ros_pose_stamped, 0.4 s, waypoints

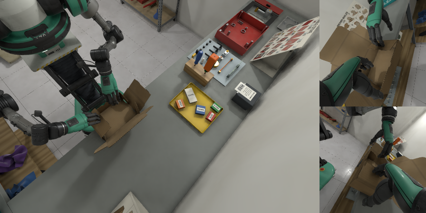R 438 -97 922, 0 13 -99, 2 99 13, 87, tips 15 -4 124, 21 98 125, 4 98 125, -13 99 122, -28 99 105. L 399 87 943, 3 9 -100, -82 58 3, 84, tips 15 4 125, 21 -93 126, 4 -98 125, -12 -98 122, -28 -92 108. Base. Camera 813 1 1673, -24 30 -92, 68 73 6
right_pose: {position: {x: 0.4378, y: -0.0973, z: 0.9218}, orientation: {x: 0.012, y: 0.998, z: 0.065, w: 0.000}}
right_gripper: {position: 0.0870}
right_thumb: {thumb_x: 0.0149, thumb_y: -0.0039, thumb_z: 0.1242}
right_index: {index_x: 0.0208, index_y: 0.0976, index_z: 0.1254}
right_middle: {middle_x: 0.0038, middle_y: 0.0985, middle_z: 0.1247}
right_ring: {ring_x: -0.0126, ring_y: 0.0990, ring_z: 0.1216}
right_little: {little_x: -0.0276, little_y: 0.0991, little_z: 0.1051}
left_pose: {position: {x: 0.3995, y: 0.0865, z: 0.9429}, orientation: {x: -0.458, y: 0.887, z: 0.034, w: 0.034}}
left_gripper: {position: 0.0840}
left_thumb: {thumb_x: 0.0153, thumb_y: 0.0035, thumb_z: 0.1249}
left_index: {index_x: 0.0209, index_y: -0.0931, index_z: 0.1256}
left_middle: {middle_x: 0.0042, middle_y: -0.0979, middle_z: 0.1253}
left_ring: {ring_x: -0.0124, ring_y: -0.0983, ring_z: 0.1217}
left_little: {little_x: -0.0276, little_y: -0.0920, little_z: 0.1081}
base: {forward: 0.0000, left: 0.0000, turn_left: 0.000}

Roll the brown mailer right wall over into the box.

right_pose: {position: {x: 0.4379, y: -0.0974, z: 0.9209}, orientation: {x: 0.012, y: 0.998, z: 0.064, w: 0.000}}
right_gripper: {position: 0.0873}
right_thumb: {thumb_x: 0.0149, thumb_y: -0.0041, thumb_z: 0.1242}
right_index: {index_x: 0.0208, index_y: 0.0977, index_z: 0.1254}
right_middle: {middle_x: 0.0037, middle_y: 0.0987, middle_z: 0.1256}
right_ring: {ring_x: -0.0126, ring_y: 0.0988, ring_z: 0.1216}
right_little: {little_x: -0.0275, little_y: 0.0991, little_z: 0.1055}
left_pose: {position: {x: 0.4276, y: 0.1127, z: 0.9482}, orientation: {x: -0.241, y: 0.963, z: 0.008, w: 0.119}}
left_gripper: {position: 0.0518}
left_thumb: {thumb_x: 0.0152, thumb_y: -0.0120, thumb_z: 0.1246}
left_index: {index_x: 0.0209, index_y: -0.0743, index_z: 0.1256}
left_middle: {middle_x: 0.0042, middle_y: -0.0782, middle_z: 0.1253}
left_ring: {ring_x: -0.0123, ring_y: -0.0783, ring_z: 0.1216}
left_little: {little_x: -0.0275, little_y: -0.0735, little_z: 0.1094}
